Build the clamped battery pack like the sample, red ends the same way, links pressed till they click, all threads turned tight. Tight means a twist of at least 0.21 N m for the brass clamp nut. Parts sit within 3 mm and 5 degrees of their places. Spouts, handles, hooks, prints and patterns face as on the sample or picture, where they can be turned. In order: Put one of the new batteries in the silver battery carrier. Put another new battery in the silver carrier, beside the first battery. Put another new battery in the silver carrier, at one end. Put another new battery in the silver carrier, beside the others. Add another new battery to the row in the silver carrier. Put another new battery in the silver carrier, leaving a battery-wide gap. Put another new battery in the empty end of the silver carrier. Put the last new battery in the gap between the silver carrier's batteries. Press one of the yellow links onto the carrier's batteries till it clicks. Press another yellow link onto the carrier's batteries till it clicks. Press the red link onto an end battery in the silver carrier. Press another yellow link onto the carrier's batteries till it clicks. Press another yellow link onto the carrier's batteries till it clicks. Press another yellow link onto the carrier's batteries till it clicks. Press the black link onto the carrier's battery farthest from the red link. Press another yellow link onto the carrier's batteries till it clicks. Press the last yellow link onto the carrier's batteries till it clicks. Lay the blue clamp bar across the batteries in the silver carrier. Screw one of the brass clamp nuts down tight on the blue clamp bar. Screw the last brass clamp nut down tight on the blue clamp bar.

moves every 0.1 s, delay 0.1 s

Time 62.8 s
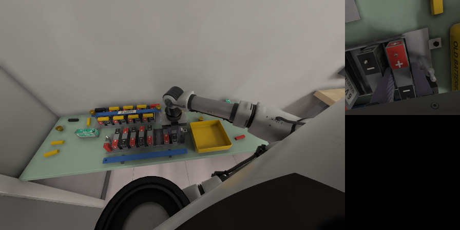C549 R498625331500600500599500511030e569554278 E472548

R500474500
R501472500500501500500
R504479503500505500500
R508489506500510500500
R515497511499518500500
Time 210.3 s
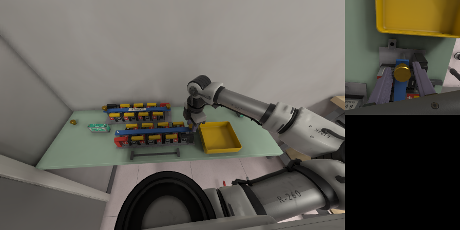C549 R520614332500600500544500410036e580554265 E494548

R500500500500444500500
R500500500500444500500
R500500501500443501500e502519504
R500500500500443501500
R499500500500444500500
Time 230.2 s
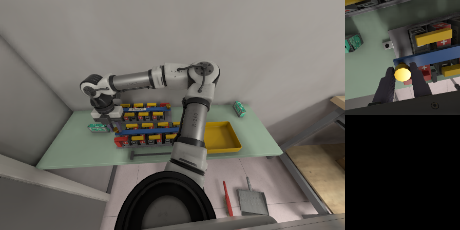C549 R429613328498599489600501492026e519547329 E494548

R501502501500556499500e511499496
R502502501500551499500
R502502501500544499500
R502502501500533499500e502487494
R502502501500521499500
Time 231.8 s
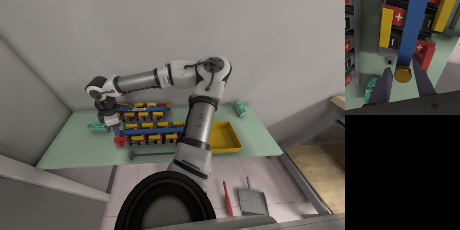C549 R430614328490599496549501413036e525542325 E494548

R499500500504453502500e499519507
R499500500505446502500
R500500499505444501500
R500500499505443501500
R500500500504443501500
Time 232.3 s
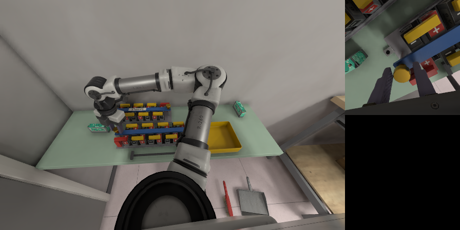C549 R430614328492600496597507478036e524550328 E494548

R500500501504443501500e498516505
R500500500504443501500
R500500500504444501500
R499500500504444501500
R499500499503443501500e497515504
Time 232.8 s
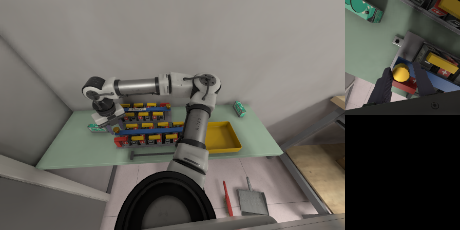C549 R430613328494600497567506574036e523558331 E494548

R500500500503443501500
R500500500503443500500
R500500500503443500500
R500500500502443500500
R500500500501443500500e497511502
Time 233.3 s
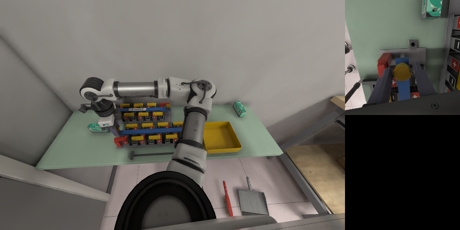C549 R430614328496600499469500595036e522565333 E494548

R500500500502443500500
R499499500502443500500
R500499500501443500500
R500500500501443500500
R500500500501443499500e499493500
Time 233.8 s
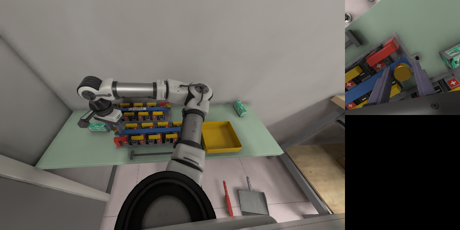C549 R430612328498600499405498530036e520569333 E494548

R500500500501444499500
R500500500501449499500
R500500500500456500500
R500500500500468500500
R500500500500480500464
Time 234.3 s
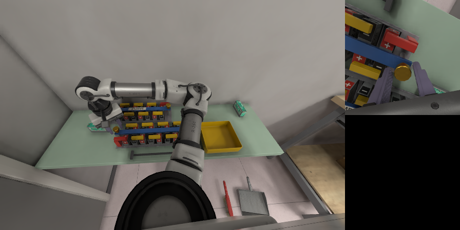C549 R430612328500600500428500431036e519569334 E494548

R500500500500490500500
R500500500
hold
hold
hold
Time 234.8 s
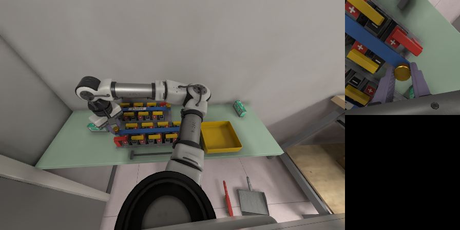C549 R430612328499600500443500418026e519569334 E494548

hold
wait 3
R500500500500509499500
R500500500500520499500
R500500500501534500500
R500500500501547500500
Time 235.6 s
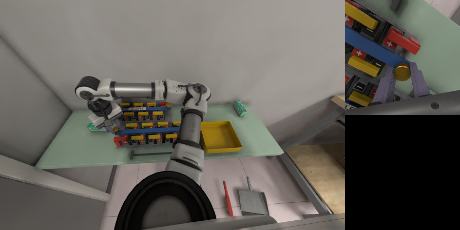C549 R430612328500600500427500432026e518569334 E494548

R500500500501554500500
R500500500501556499500
R501500500500557499500
R501500500500557499500
R501500500501557499500
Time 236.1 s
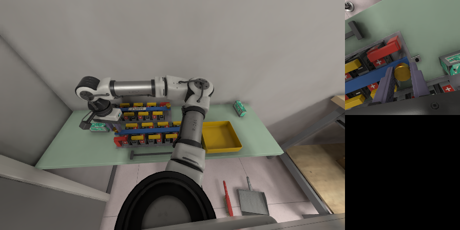C549 R430612328499600500403499525026e519563333 E494548

R500500500501557499500
R500500500500557499500
R501500500500557500500
R501500501500557499500e500488498
R501500501500557499500
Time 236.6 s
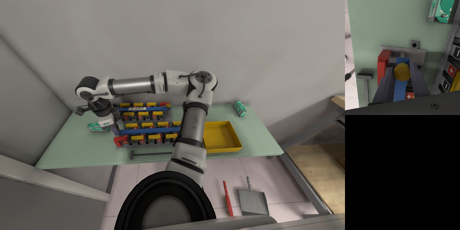C549 R430612328499600500474500596026e520555331 E494548

R501500501501557499500
R501500501501557499500
R501500501501557499500
R501500501501557499500
R501500501501557499500e500498500
